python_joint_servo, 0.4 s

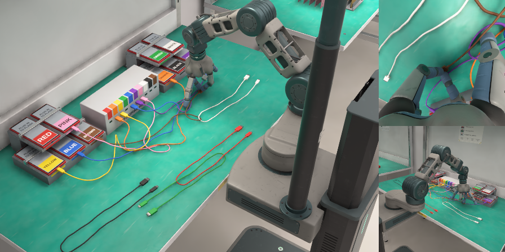R joints 83 -81 42 86 16 49 -16, 530 -244 35, 1 -18 -98, 100 4 0, 0, tips 0 -8 157, 111 0 148, 0 8 157, -107 0 152. Torso joints 560. Base. Camera -368 1107 1201, 44 -62 -64, -82 -58 0
arm.servo_j([1.448, -1.422, 0.738, 1.507, 0.278, 0.862, -0.284])
arm.gripper.move(0.000)
arm.move_thumb(0.000, -0.008, 0.157)
arm.move_index(0.111, 0.000, 0.148)
arm.move_middle(0.000, 0.008, 0.157)
arm.move_ring(-0.107, 0.000, 0.152)
torso.move(0.560)
base.move(0.000, 0.000, 0.000)

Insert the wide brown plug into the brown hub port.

arm.servo_j([1.338, -1.382, 0.650, 1.470, 0.252, 0.904, -0.779])
arm.move_thumb(0.000, 0.016, 0.141)
arm.move_index(0.100, 0.000, 0.155)
arm.move_middle(0.000, -0.026, 0.129)
